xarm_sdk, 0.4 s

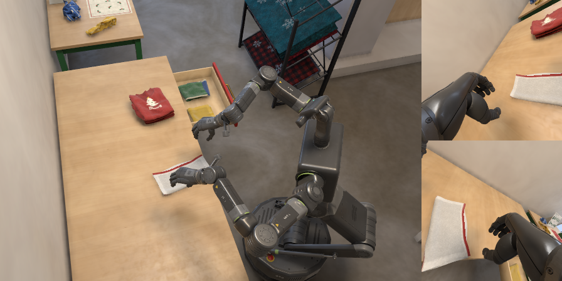R 580 11 953, 14 2 -99, 98 17 14, 40, tips 15 19 124, 21 74 125, 4 74 125, -12 75 122, -27 76 109. L 582 291 973, 21 -2 -98, -97 9 -21, 40, tips 15 -20 124, 21 -74 125, 4 -74 125, -13 -75 122, -28 -77 109. Base. Camera 291 1120 2383, 13 -61 -78, -96 -29 6
right.set_servo_cartesian([579.8, 11.4, 952.6, 172.1, 0.0, 99.9])
right.set_gripper_position(352)
right.move_thumb(14.9, 19.4, 124.2)
right.move_index(20.8, 73.9, 125.0)
right.move_middle(3.9, 74.4, 125.2)
right.move_ring(-12.4, 74.9, 121.7)
right.move_little(-27.3, 76.4, 109.4)
left.set_servo_cartesian([581.5, 291.3, 973.0, -168.0, -0.2, -95.1])
left.set_gripper_position(353)
left.move_thumb(14.5, -19.6, 124.1)
left.move_index(21.3, -74.4, 125.1)
left.move_middle(4.1, -74.5, 125.2)
left.move_ring(-12.6, -75.1, 121.6)
left.move_little(-27.6, -77.0, 109.5)
base.move(0.0, 0.0, 0.0)

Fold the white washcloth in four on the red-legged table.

right.set_servo_cartesian([580.7, 10.4, 952.1, 172.1, 0.0, 99.8])
right.move_thumb(15.2, 19.9, 124.2)
right.move_index(20.7, 73.6, 124.9)
right.move_middle(4.0, 73.7, 125.1)
right.move_ring(-12.4, 74.2, 121.6)
right.move_little(-27.3, 75.9, 109.4)
left.set_servo_cartesian([582.4, 290.2, 972.7, -168.0, -0.1, -95.2])
left.set_gripper_position(354)
left.move_thumb(14.7, -19.3, 124.1)
left.move_index(21.3, -74.5, 125.1)
left.move_ring(-12.6, -75.2, 121.6)
left.move_little(-27.6, -76.7, 109.4)
base.move(9.0, -68.2, 13.4)
